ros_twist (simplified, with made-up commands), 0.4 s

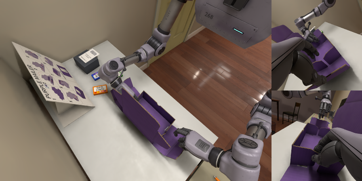R 400 -117 56, -32 33 -89, 18 94 29, 0, tips 15 40 124, 21 53 126, 5 55 125, -12 43 56, -28 40 50. L 398 193 123, 5 -28 -96, 0 96 -28, 62, tips 15 -8 125, 24 -85 126, 5 -85 125, -11 -40 66, -27 -38 59. Base. Camera 663 133 746, -38 -37 -85, -75 67 4

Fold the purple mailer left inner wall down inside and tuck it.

right_twist: {linear: {x: 0.000, y: 0.000, z: 0.000}, angular: {x: 0.00, y: 0.00, z: 0.00}}
right_gripper: {position: 0.000}
right_thumb: {thumb_x: -0.001, thumb_y: -0.005, thumb_z: 0.000}
right_index: {index_x: 0.000, index_y: 0.000, index_z: 0.000}
right_middle: {middle_x: 0.000, middle_y: 0.000, middle_z: 0.000}
right_ring: {ring_x: 0.000, ring_y: 0.000, ring_z: 0.000}
right_little: {little_x: 0.000, little_y: 0.000, little_z: 0.000}
left_twist: {linear: {x: -0.017, y: 0.187, z: -0.038}, angular: {x: -0.13, y: 0.11, z: 0.00}}
left_gripper: {position: 0.063}
left_thumb: {thumb_x: 0.000, thumb_y: 0.000, thumb_z: 0.000}
left_index: {index_x: 0.000, index_y: 0.000, index_z: 0.000}
left_middle: {middle_x: 0.000, middle_y: 0.000, middle_z: 0.000}
left_ring: {ring_x: 0.000, ring_y: 0.000, ring_z: 0.000}
left_little: {little_x: 0.000, little_y: 0.000, little_z: 0.000}
cmd_vel: {linear: {x: 0.000, y: 0.000}, angular: {z: 0.000}}
